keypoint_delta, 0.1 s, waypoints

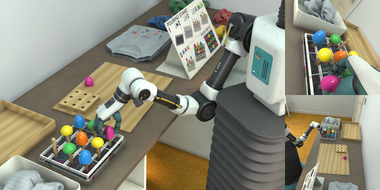R -120 941 1159, 0 100 0, -93 0 -36, 32, tips 15 22 124, 24 69 126, 7 69 125, -10 43 56, -22 41 51. Base. Camera 1025, 0 56 83, 100 0 0

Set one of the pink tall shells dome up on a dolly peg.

R499499500487501496514501506t500505499i500497499m500498499r500500500l501499501 B500500501
